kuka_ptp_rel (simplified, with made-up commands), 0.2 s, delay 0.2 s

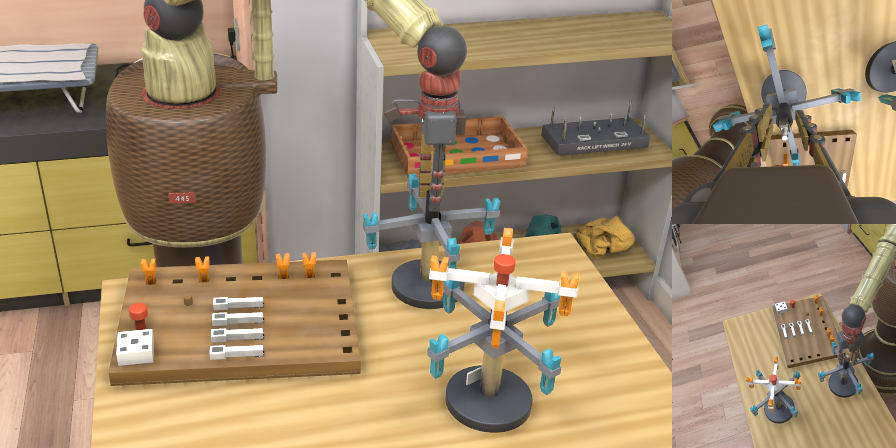R joints -44 36 20 63 0 60 -45, 554 509 210, 0 0 -100, 100 -2 0, 38. Torso joints 276. Camera 1973 252 1059, -84 5 -54, 6 100 0

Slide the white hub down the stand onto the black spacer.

PTP_REL {A1 0.08, A2 -1.20, A3 -1.08, A4 -0.21, A5 0.00, A6 2.48, A7 -0.09}
